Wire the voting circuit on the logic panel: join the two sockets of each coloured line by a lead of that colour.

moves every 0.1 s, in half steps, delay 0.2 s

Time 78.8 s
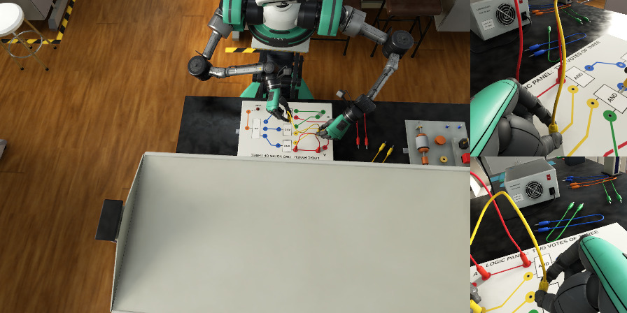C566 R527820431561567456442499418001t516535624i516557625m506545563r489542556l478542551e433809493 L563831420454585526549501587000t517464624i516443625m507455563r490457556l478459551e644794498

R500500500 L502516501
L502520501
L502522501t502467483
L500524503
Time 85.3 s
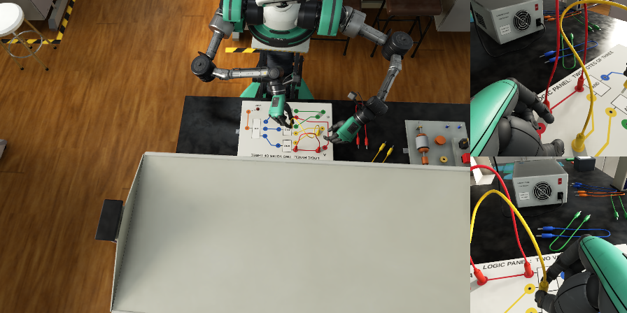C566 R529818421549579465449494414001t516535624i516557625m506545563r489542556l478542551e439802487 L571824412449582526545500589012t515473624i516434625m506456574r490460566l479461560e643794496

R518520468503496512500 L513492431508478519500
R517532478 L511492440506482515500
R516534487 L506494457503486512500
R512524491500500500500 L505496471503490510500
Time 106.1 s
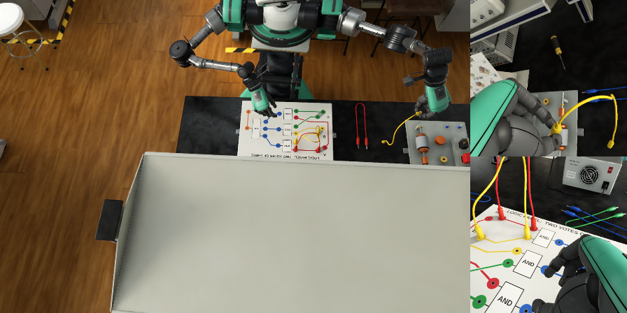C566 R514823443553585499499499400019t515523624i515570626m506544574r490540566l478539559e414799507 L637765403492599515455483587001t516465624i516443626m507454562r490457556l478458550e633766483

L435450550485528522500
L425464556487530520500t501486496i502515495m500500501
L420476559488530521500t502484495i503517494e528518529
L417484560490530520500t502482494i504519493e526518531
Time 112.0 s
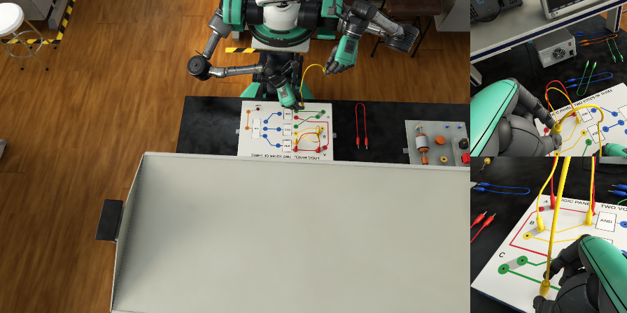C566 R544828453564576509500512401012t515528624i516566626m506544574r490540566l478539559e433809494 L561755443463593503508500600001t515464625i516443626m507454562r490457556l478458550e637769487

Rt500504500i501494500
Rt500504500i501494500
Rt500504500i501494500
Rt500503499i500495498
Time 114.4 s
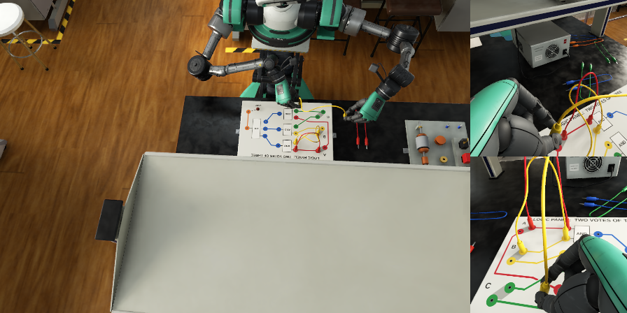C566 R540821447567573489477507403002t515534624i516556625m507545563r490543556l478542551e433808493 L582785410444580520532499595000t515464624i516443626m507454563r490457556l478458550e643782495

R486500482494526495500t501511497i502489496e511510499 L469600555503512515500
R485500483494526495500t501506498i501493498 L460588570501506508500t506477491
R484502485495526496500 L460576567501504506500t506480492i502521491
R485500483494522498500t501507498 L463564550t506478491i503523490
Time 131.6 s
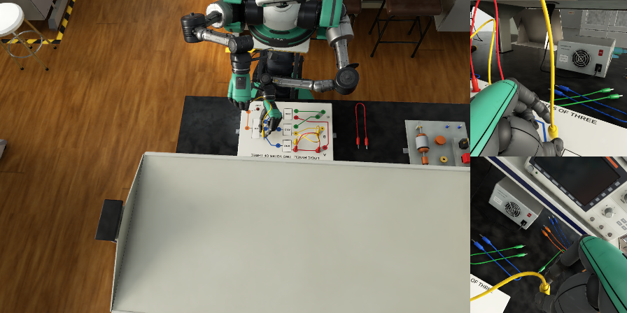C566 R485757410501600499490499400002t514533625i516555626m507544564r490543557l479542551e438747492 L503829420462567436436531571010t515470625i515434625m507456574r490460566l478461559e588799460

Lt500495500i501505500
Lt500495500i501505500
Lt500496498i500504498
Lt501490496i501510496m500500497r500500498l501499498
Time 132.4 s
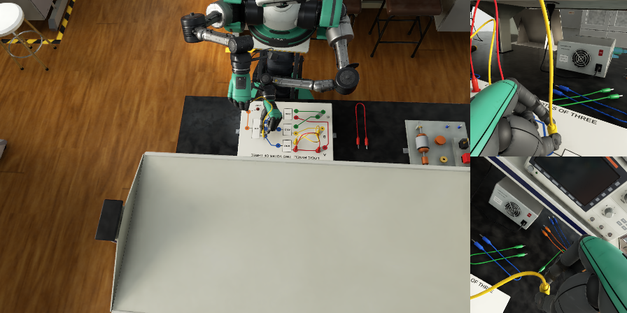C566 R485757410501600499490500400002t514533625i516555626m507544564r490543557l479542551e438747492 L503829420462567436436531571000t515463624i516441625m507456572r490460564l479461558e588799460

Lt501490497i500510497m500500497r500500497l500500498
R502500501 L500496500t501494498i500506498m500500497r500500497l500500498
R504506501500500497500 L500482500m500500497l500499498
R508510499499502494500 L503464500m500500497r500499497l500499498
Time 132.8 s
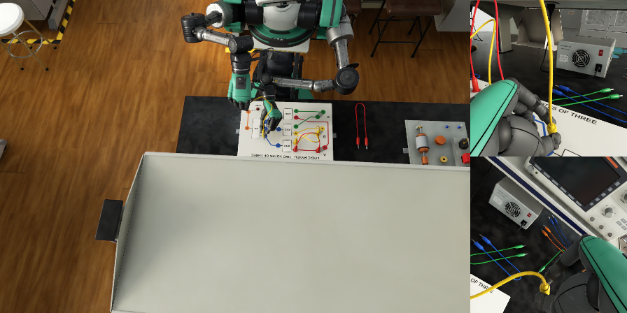C566 R485757410501600499490499400002t514533625i516555626m507544564r490543557l479542551e438747492 L503829420462567436436531571000t515463624i516441625m507456569r490460561l479460555e588799460

R511518499499504492500 L512442494503504502500m500500497l500499498
R515526497498506486500 L524424486505512504500e550460501
R521534496496508482500 L541408474508520506500r499499499e582448509
R527538495496510479500 L554398466509526507500e602446522
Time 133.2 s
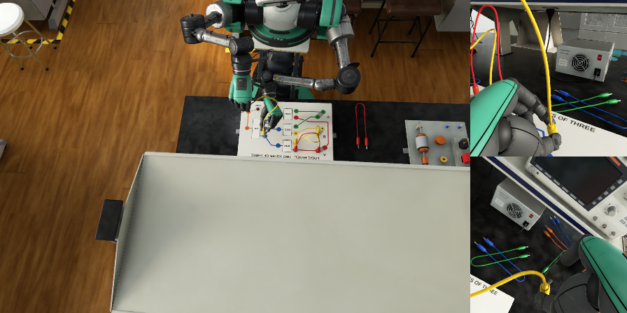C566 R487759410504600499489499401002t514533625i516555626m507544564r490543557l479542551e438748492 L504822420461567437437530572001t515464624i516440625m507456565r490459558l478459552e590797460

R529542495497510478500 L563394463512528507500t501492498i501508498r499498499e606452533
R528540494496510476500 L561394464511528506500m500499499e596456540
R522536495495508481500 L553406468509526507500r500499499l500499499e576464539
R518530496497506485500 L545418472508522506500e555470533
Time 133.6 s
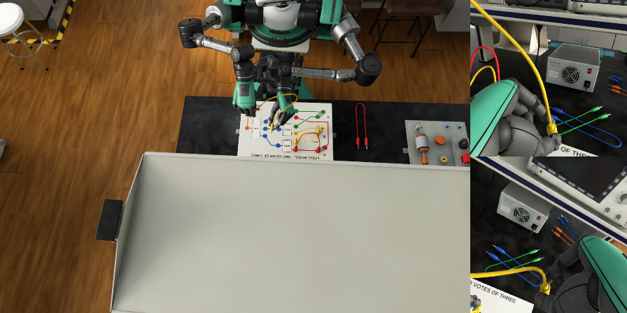C566 R493767408518598496483499402002t514533625i516555626m507544564r490543557l479542551e434753491 L514802414449569449449523583001t515464624i516440625m507456564r490458557l478459552e609786464

R514522498499506489500 L535438479506516505500
R508514499499504492500 L524456486505510504500
R506506499 L512478491500506503500
hold
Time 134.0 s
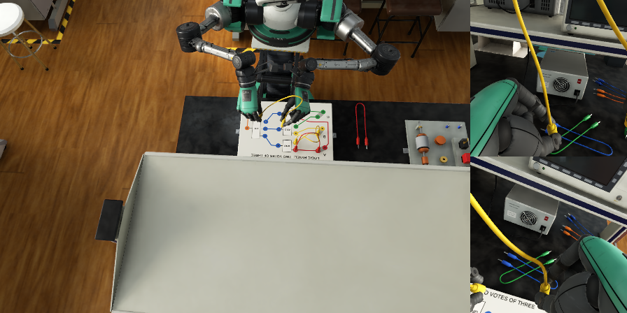C566 R497773407529595492477499403002t515533625i516555626m507544564r490543557l479542551e432758491 L523785409439570462462516591001t515464624i516440625m507455563r490457556l478458551e621780471

L500500500
R499500502
hold
Rt500510497i501493498
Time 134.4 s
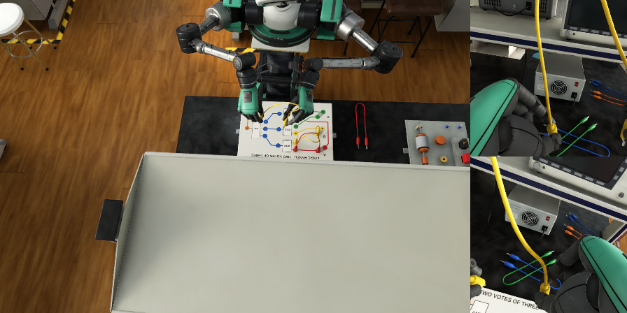C566 R498774407531595492477499403002t515533625i516555626m507544564r490543557l479542551e431758491 L525782408437569464465515592001t515464624i516440625m507455563r490457556l478458551e623779472

R500498500
B492503505
Rt501508498i502491497 B479509514
B465515522
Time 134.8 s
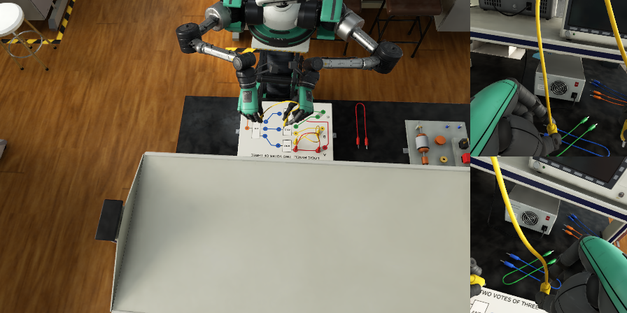C566 R498774407531595492477499403002t514534624i516556626m507544564r490543557l479542551e431758491 L524782408437569464464515592001t515464624i516440625m507455563r490457556l478458551e623779472

B458518526
B460516525
B471512519
B487505509
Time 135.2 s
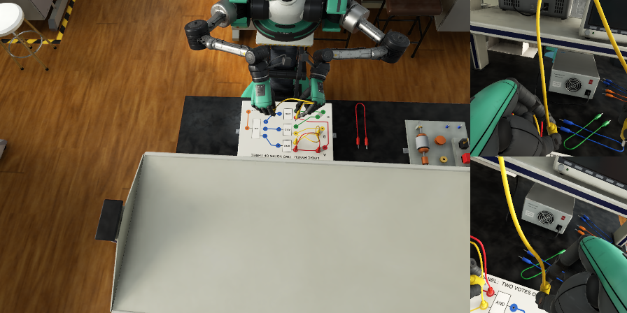C566 R513774417531595494482499402002t514534624i517556626m507544564r490543557l479542551e442758497 L540782419439569461459515590001t515464624i516440625m507455563r490457556l478458551e635779488

hold
R491508488501500498500
hold
hold
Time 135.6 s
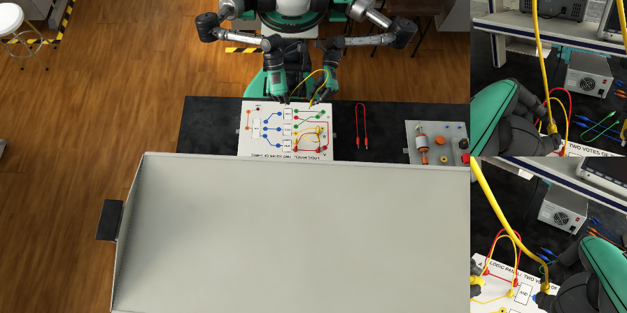C566 R523774424531595494485499401002t514533624i517556626m507544564r490543557l479542551e449758501 L549782427441569459456516589001t515464624i516440625m507455563r490457556l478458551e641779499

hold
R502498501
hold
hold
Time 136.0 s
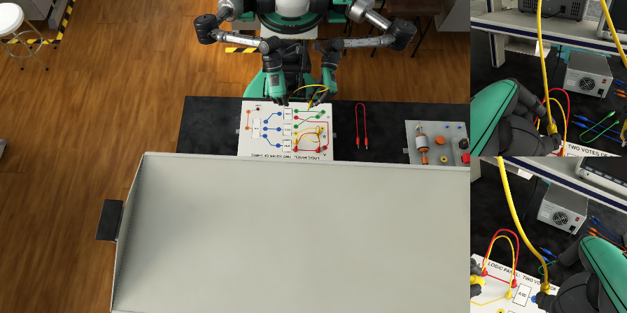C566 R523774424532595494485499401002t514533624i517556626m507544564r490543557l479542551e448758501 L549781427441569459456516589001t515464624i516440625m507455563r490457556l478458551e641779499

hold
hold
hold
hold
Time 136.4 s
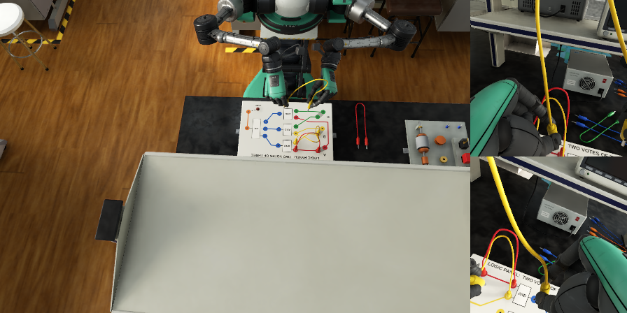C566 R522775423532595494485499401002t514533624i517556626m507544564r490543557l479542551e449758501 L549782426441569459456515589001t515464624i516440625m507455563r490457556l478458551e641779499

hold
R503518500500502497500 L518502506502502501500
R507538501499504492500 L539504515502506501500
R512564501498506486500 L565510521503512502500
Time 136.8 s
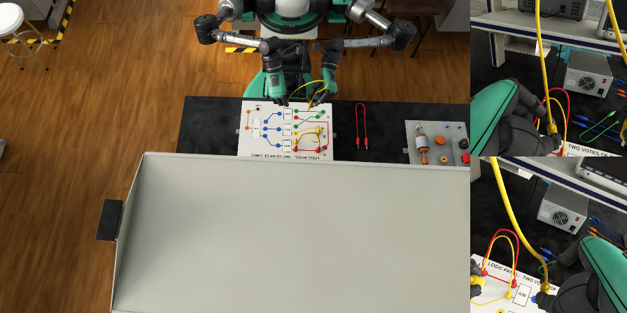C566 R522775423532595494485499401002t514533624i517556626m507544564r490543557l479542551e449758501 L549782426441569459457515589001t515464624i516440625m507455563r490457556l478458551e641779499

R514584501498508480500 L583518524506516505500
R519608502497510475500e471558505 L589548509508520506500t502492497i501509497
R522622502497512472500e471566508 L580580486508524506500t502491497
R521620499497512472500e481566505 L555604462509526507500t502490497i502510496
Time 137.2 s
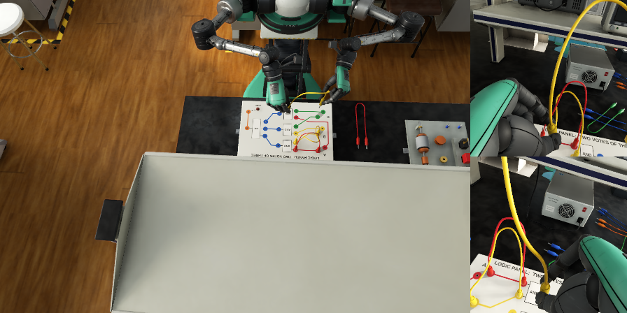C566 R525789423542590491480500402002t514533624i517556626m507544564r490543557l479542551e445766501 L563785431436569467464512593001t515464624i516440625m507455563r490457556l478458551e652781510

R521610499499510476500t502509497e489562504 L531612445508524506500t502489497i502512496
R522590497498508483500e501550498 L513606441506520505500t501487495i502513495
R525572497497504490500e511538493 L502592448505516504500t501485495i502515495
R525552497 L498568460505512504500t502484494
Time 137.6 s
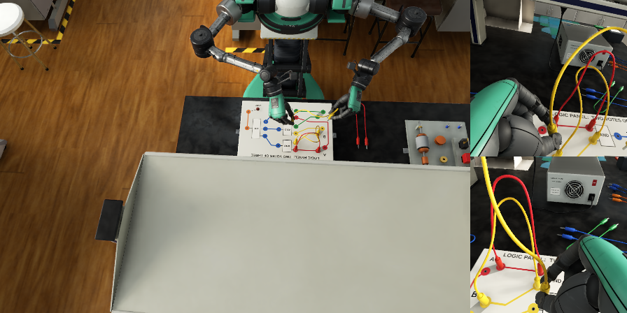C566 R530813423557581486473502404002t515534624i517556626m507544564r490543557l479542551e441779502 L573807423429568483481504598001t516464624i516441625m507455563r490457556l478458551e658785520

R521538496 L498548473503508502500t502485495i503516494
R511520499 L498522486
R504508501 L498508496500502500500t502488496i502513495
Lt501492498i501508498m500500499
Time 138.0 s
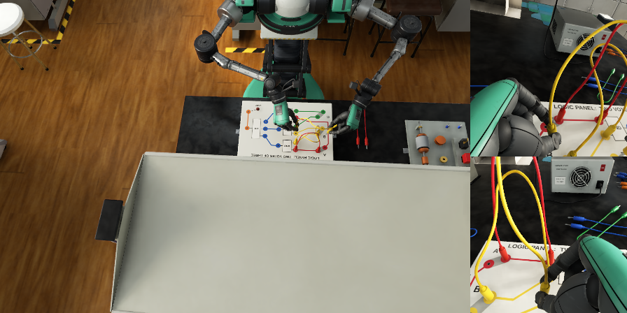C566 R536824422559580485472502404002t515534624i517556626m507544564r490543557l479542551e443785501 L573820416426566492489501599000t515463624i516441625m507455563r490457556l478458551e654790514

Lt501494498i500506498
Li501506498m499500500
hold
Lm500500501
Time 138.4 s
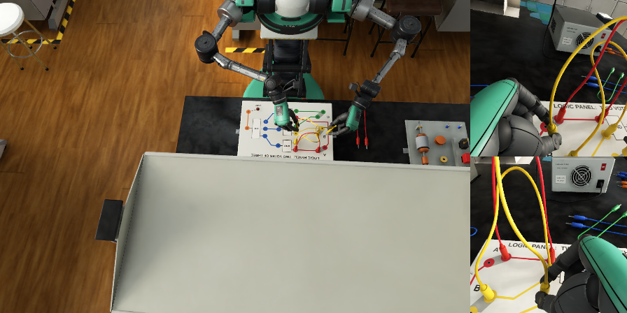C566 R536824422559580484472502404002t515534624i517556626m507544564r490543557l479542551e444786500 L572821416426566492490501600001t515464624i516441625m507455562r490457556l478458551e653791514

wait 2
R500498500500500503500
R498498499499500507500
R498498499500500513500 L502498501
R500498500500500516500
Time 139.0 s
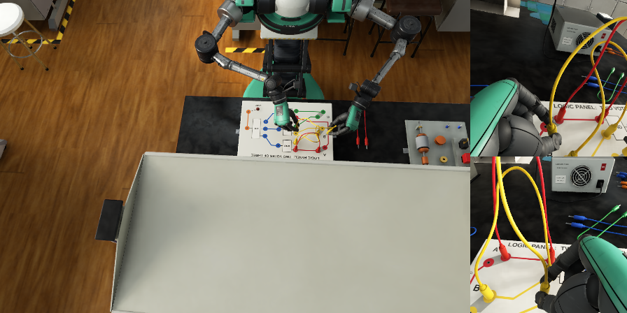C566 R536824422558580484472502404002t515534624i517556626m507544564r490543557l479542551e444786500 L572821416426566492490501599001t515464624i516441625m507455563r490457556l478458551e653791514

R500498500499500514500
R500500500500500510500
hold
hold
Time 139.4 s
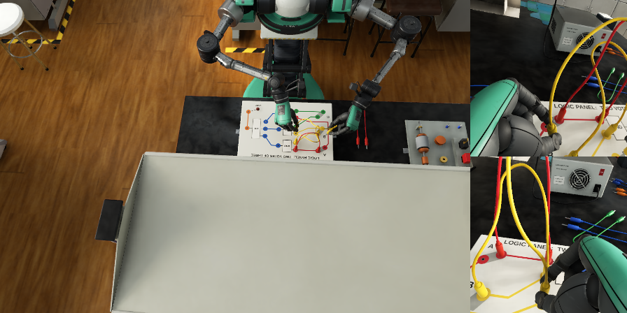C566 R535824421549586484472499404002t515534624i517556626m507544564r490543557l479542551e446784499 L573820416426566492490501599001t515464624i516441625m507455563r490457556l478458551e653790514

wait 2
R500502500
R500504500
R500506500
R500508500t501508498
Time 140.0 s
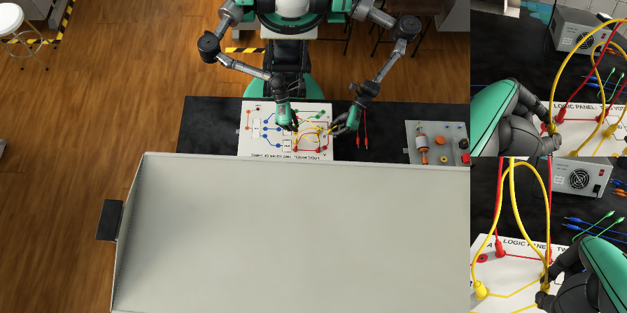C566 R535825421548586485472499404002t515534624i517556626m507544564r490543557l479542551e447784498 L573820416426566492490501599001t515464624i516441625m507455563r490457556l478458551e653790514

R500508500
R502506501
R502506501
R499506502
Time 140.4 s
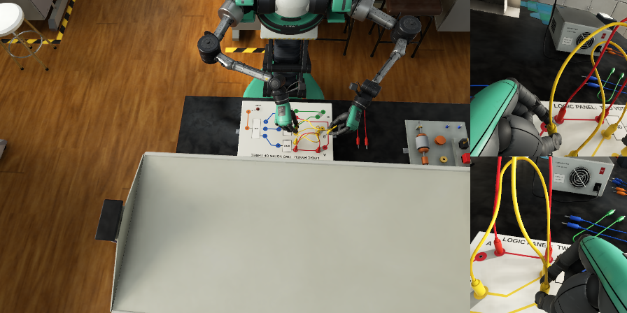C566 R535826421548586485472499404002t515533624i517556626m507544564r490543557l479542551e447784498 L573821416426566492490501599001t515464624i516441625m507455563r490457556l478458551e653790514

R499506502
R500506500
R500506500
R500504500
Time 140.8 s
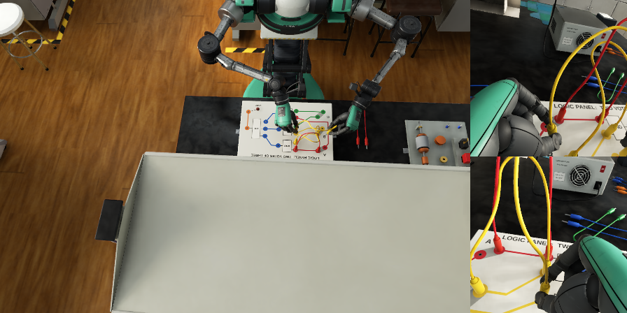C566 R535828421549586485472499404002t515533624i517556626m507544564r490543557l479542551e447785498 L573820416426566492490501599001t515464624i516441625m507455563r490457556l478458551e653790514

R499506502
R500506500
R500506500t500509497i501490496
Rt500511497i501488496r500500499
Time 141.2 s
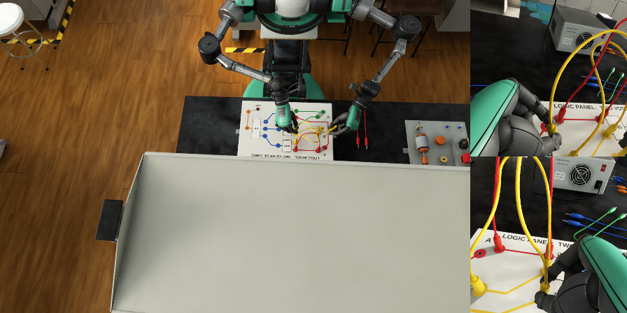C566 R535829421549586484472499404002t516533624i517556626m507544564r490543557l479542551e447786498 L573820416426566492490501599001t515464624i516441625m507455563r490457556l478458551e653790514

Rt500513496i501487495m500501499
Rt500515495i502485494
Rt501517494i503483493
Rt502526490i505475488
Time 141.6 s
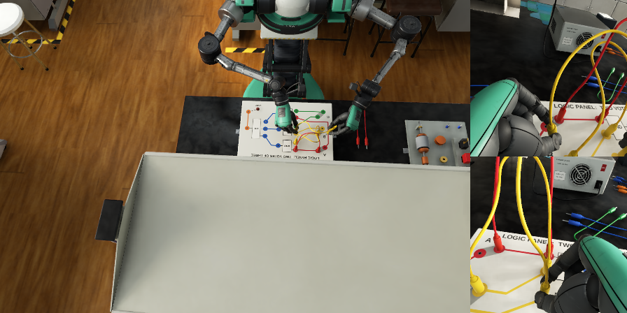C566 R535829421549586484472499404002t516534624i516555626m507545563r490543556l479542551e447786498 L573820416426566492490501599001t515464624i516441625m507455563r490457556l478458551e653790514

Rt503529487i506471485
hold
R499506502
R499508502t502528488
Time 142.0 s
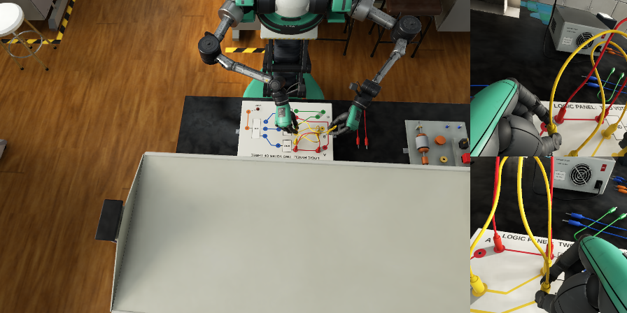C566 R535829421549586484472499404000t516535624i516555625m507545563r490543556l479542551e447786498 L573820416426566492490501599001t515464624i516441625m507455563r490457556l478458551e653790514

R500510500
R500514500e503498500
R500516500
R499512502
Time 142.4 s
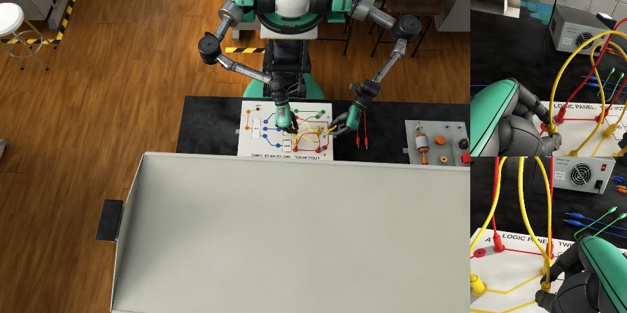C566 R535830421549586484472498404000t515535624i516555625m507545563r490543556l479542551e447786498 L573820416426566492490501599001t515464624i516441625m507455563r490457556l478458551e653790514

R499514502
R497516500
R497518500
R497520500
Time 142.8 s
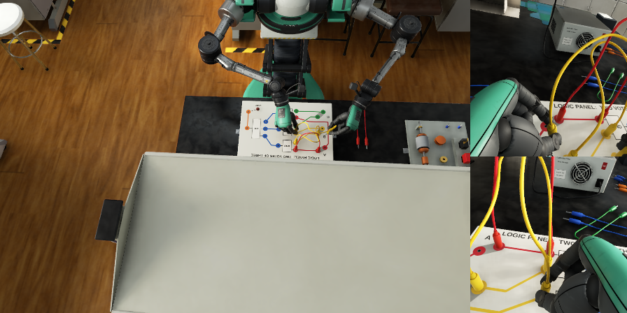C566 R535831421549586484472498404000t516535624i516555625m507545563r490543556l479542551e447786499 L573820416426566492490501599001t516464624i516441625m507455563r490457556l478458551e653790514

R497524500
hold
hold
hold
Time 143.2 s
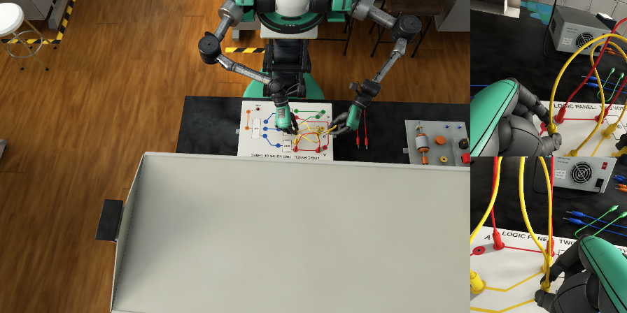C566 R535831421549586484472498404000t517535624i516555625m507545563r490543556l479542551e447787499 L573820416426566492490501599001t515464624i516441625m507455563r490457556l478458551e653790514

Rt500528488i506470484
Rt499525489i505473486
R497508500t499512496i502487495
R497500500t500499500i499500500
R500496500i500501500
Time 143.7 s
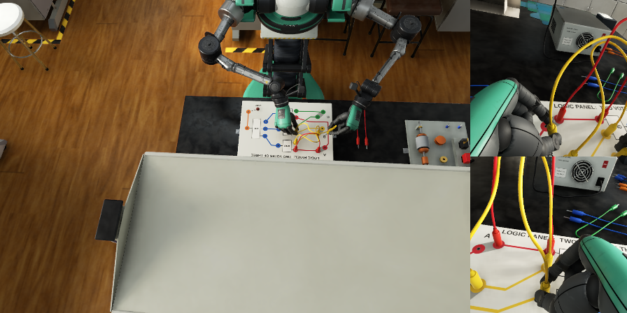C566 R535832421549586484472498404001t517535624i517555625m507545563r490543556l479542551e447787499 L573820416426566492490501599001t516464624i516441625m507455563r490457556l478458551e653790514

R499494502t500499500i500502500
R499482502t500499500
R499470504t499500500i500498499m500499506r500498505l500498504
R500470503t499505499i501493498m500498511r500497509l500497508
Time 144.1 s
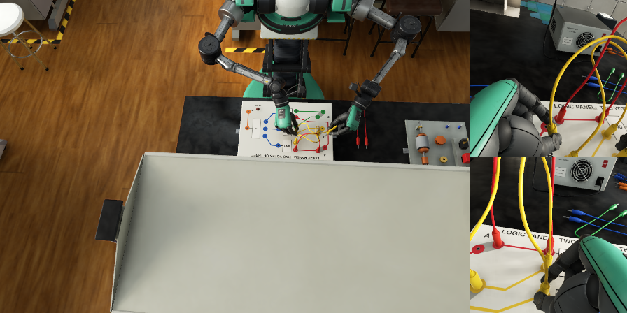C566 R535832421548586485472499404005t516532624i516558626m507545563r490543556l479542551e447787498 L573821416426566492490501600001t515464624i516441625m507455563r490457556l478458551e653790514

R500480503t499508498i501491497m500499506r500498505l500499505
Rt500508498i501492498m500500499r500501499l500501500
Rm500500497r500500497l501501498
Rt500501500i500498500m500500497r500500497l501501498
